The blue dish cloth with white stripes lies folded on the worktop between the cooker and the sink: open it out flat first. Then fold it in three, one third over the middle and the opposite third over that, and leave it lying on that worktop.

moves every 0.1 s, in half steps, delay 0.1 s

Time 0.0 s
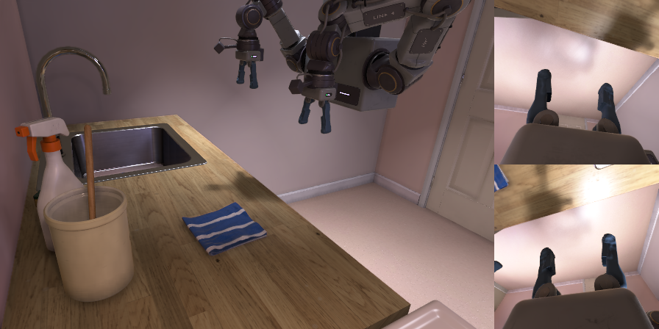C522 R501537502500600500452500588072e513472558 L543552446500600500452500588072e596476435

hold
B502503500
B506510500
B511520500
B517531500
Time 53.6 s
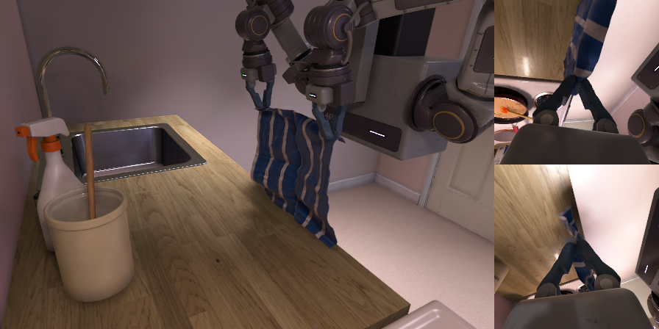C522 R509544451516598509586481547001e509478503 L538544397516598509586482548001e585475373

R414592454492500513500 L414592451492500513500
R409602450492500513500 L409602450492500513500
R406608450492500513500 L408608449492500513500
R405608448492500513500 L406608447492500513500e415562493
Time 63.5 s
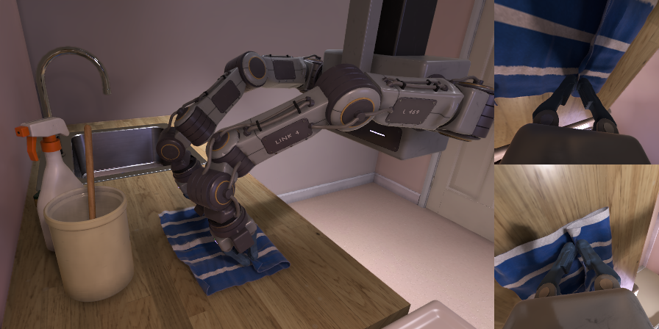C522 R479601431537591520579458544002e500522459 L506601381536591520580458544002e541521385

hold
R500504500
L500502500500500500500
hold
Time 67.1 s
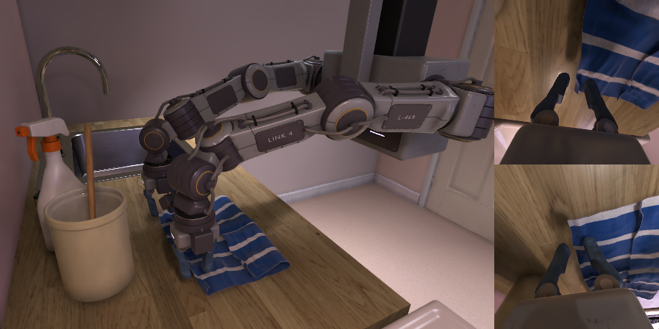C522 R454600418500600500588499548022e502532456 L482600370500600500588500548022e540528387

R499530498 L498530501
R499522498 L498520501
L500512500
hold
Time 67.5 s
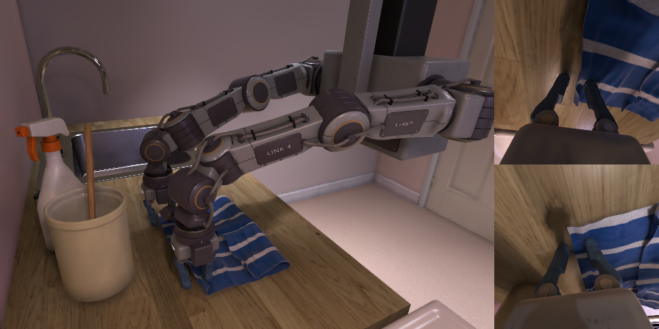C522 R454604417500600500588500548022e503535456 L481605370500600500588500548022e540531388

R500506500500500500478 L501508502500500500478
hold
hold
R501506502
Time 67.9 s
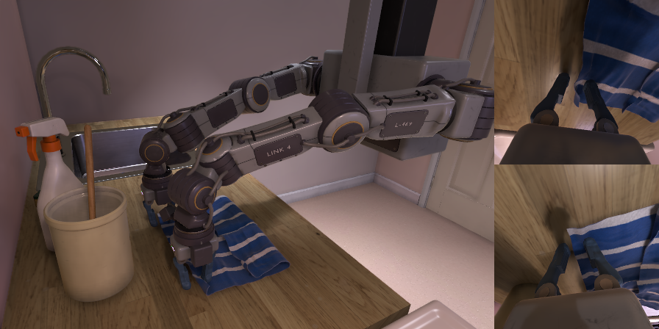C522 R454605417500600500588499548016e503536456 L481605370500600500588500548019e540531388

L500506500
hold
hold
hold
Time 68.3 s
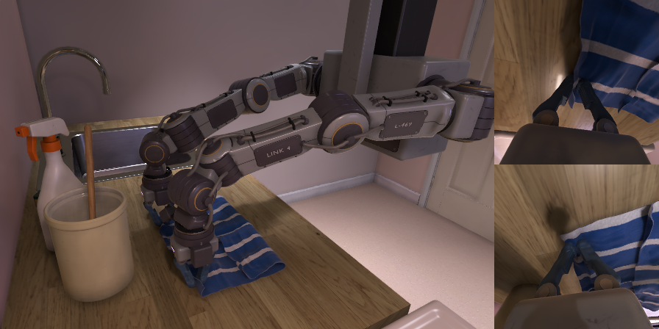C522 R454605417500600500588500548002e503536456 L481605370500600500588500548001e540531388

hold
hold
hold
R506488505498500501500 L507490502500500503500
R514472509496502505500 L515474507498500504500
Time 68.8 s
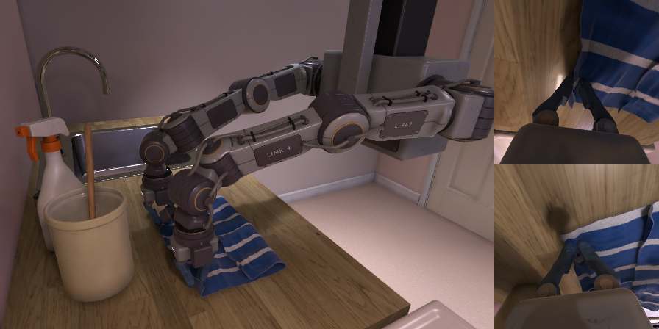C522 R454605417500600500588500548002e502535456 L481605370500600500588500548001e540531388

R525450517496502508500 L525452511496500508500
R538434522495500511500 L533436518493500510500
R556426529495498514500 L547430527491500514500
R572424534491496519500 L563432538490500517500e560390433
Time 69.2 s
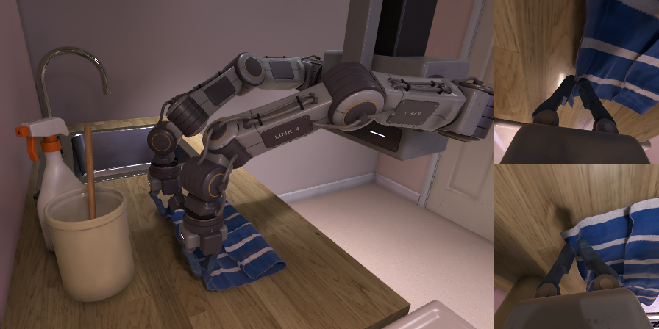C522 R457598420496600497588505547002e499523461 L485598371496600497587505549001e542520383

R587432540488496521500e464408616 L578440545488502521500e570400433
R596446546486498525500 L587452550486502525500
R600472551485498526500 L594476553485502526500
R601500553483498527500 L594502553486500528500
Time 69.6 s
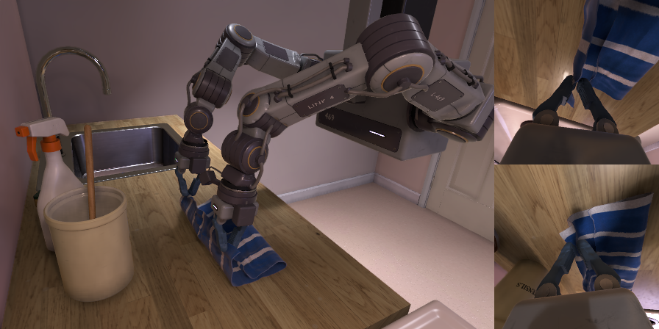C522 R472588427482598491586521547002e492506481 L498589379482598489586521547001e554501371

R593526548485500526500 L587524548487500527500
R581542542485500523500 L575538542489500525500
R558552532487500519500 L554546530490500520500
R538554522489500515500 L535550521492500516500
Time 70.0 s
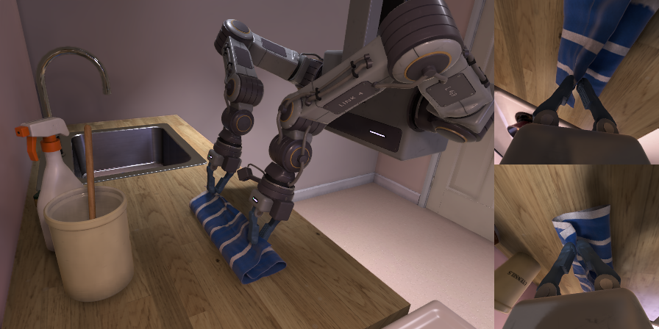C522 R484592434470594484582534545002e491505486 L510593385470594483582535545001e557498369

R522550513493500510500 L521546512494500512500
R515540507496500508500 L513538508496500508500
R508526504 L508524504
R504514502
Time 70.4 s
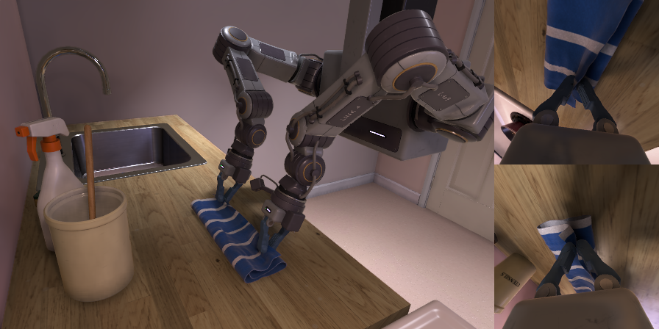C522 R488600436464591480580542544002e490510483 L513600387464591480580542544001e554503371

hold
L500502500
hold
hold
R500500500498500501510 L500500500498500501510
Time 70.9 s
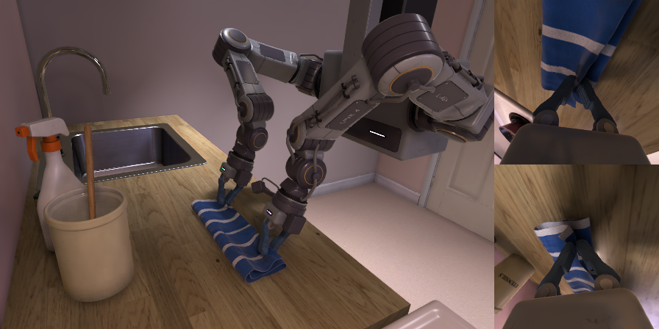C522 R488601436463591480580542544001e490510483 L514601387463591480579542544001e553503371

hold
hold
R500500500500500500500
hold
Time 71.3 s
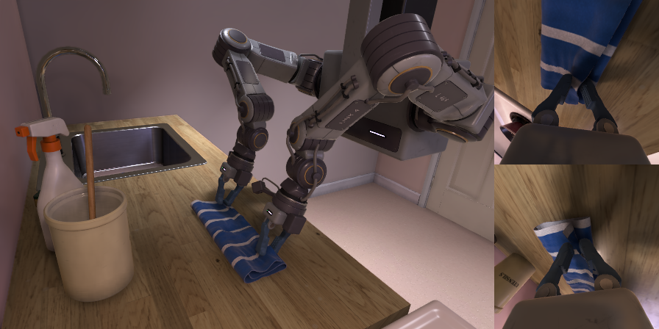C522 R488601436463591479579542543011e490510483 L514601387463591479579543544011e553503371

hold
R503496500500500500503 L501496502502500499504
R505492504 L505492504e505496494
R513484508502500496504 L513482508502500496507e510490493
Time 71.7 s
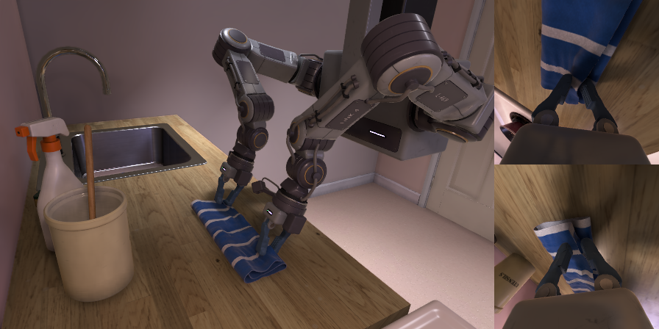C522 R488601436463591479579542544015e490510483 L514601388463591479579542544012e553503371

R522474513506500491500 L524474512506500491500
R533464518511500482504 L532464516510500483504
R540456520514500475500 L538458522514500475500
R537450527516500471513 L543450515516500471513
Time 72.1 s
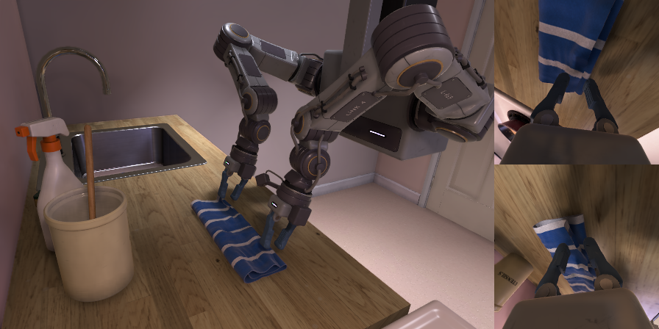C522 R492597438468593482582536545022e490507485 L517597390468593482581536545022e555501370

R530444537517500470500 L549444506517500470500
R518438551517500470521 L558438487516500471521
R508434568516500471500e504468586 L566434469516500471500
R498432581514500472518e507474601 L573432454514502472518
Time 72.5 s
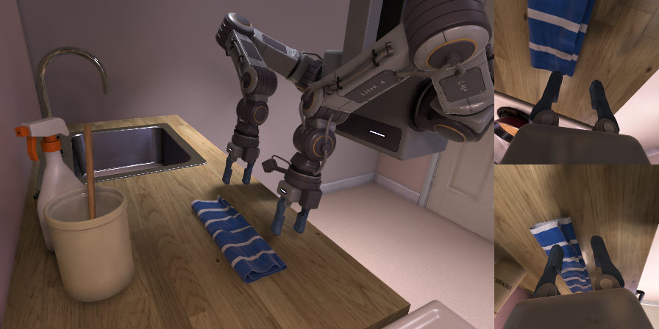C522 R496588444483598491586519547046e491501491 L525588390483598491586520548046e563494366

R491434589514500475500e511478603 L573434444514502472500
R488442581513500478521 L567442446512500476520
R488454568511500482500 L554454455510500483500
R490468547508500487500 L538470467506500488500
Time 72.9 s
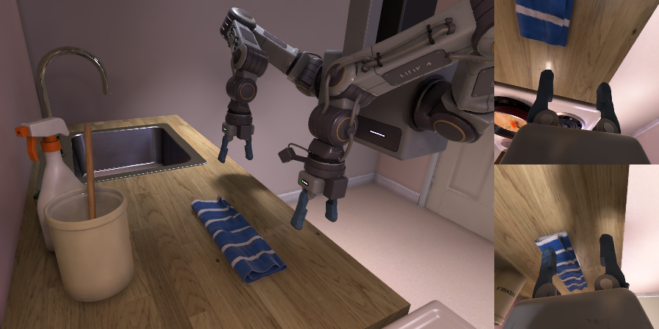C522 R494577458497600498588504548072e493496510 L537577381497600498588504548071e580488359

L521484482
R497492512
hold
hold
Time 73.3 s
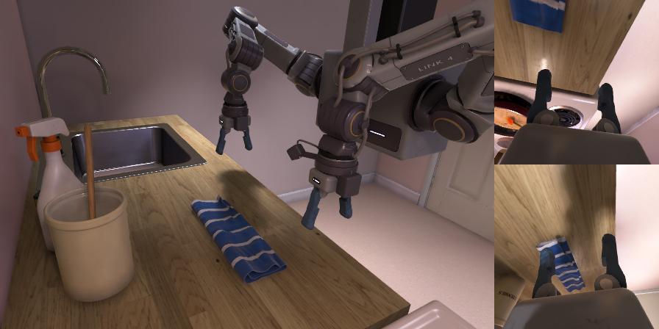C522 R494575462500600500588500548072e494496513 L540575379500600500588500548072e584487358

hold
hold
hold
hold
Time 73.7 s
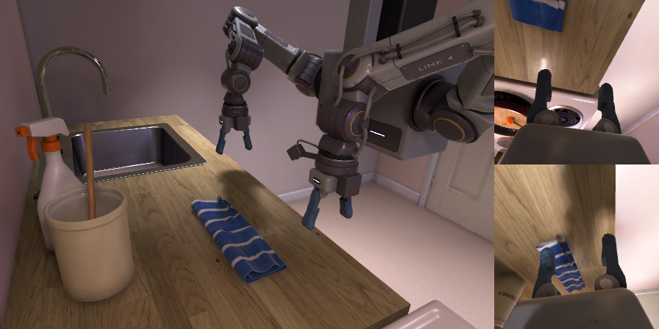C522 R494575462500600500588500548072e494496513 L540575379500600500588500548072e584487358

hold
hold
hold
hold
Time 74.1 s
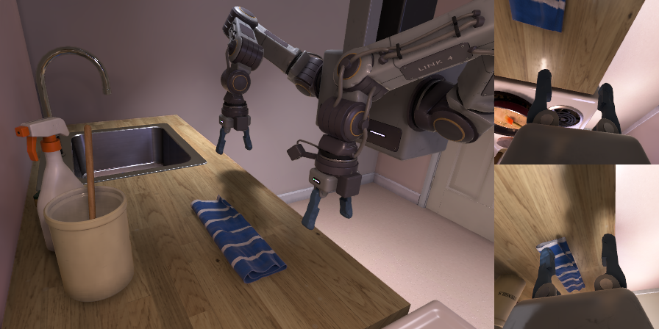C522 R494575462500600500588500548072e494496513 L540575379500600500588500548072e584487358

done
